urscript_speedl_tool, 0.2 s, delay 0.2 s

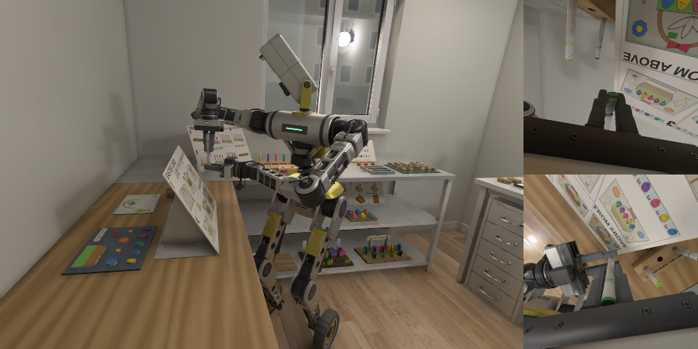R -210 242 1143, -2 99 -10, -96 1 26, 12. L -212 318 1143, -97 0 26, -26 0 -97, 14. Base. Camera 495, 1 29 96, 100 -4 0

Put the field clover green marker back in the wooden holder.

speedl(in_tool([0.009, -0.011, 0.005, 0.00, 0.00, 0.00]), a=5) # right
rq_move(255) # right
speedl(in_tool([0.000, 0.000, 0.000, 0.00, 0.00, 0.00]), a=5) # left
rq_move(254) # left
set_base([0.000, 0.000, 0.00])
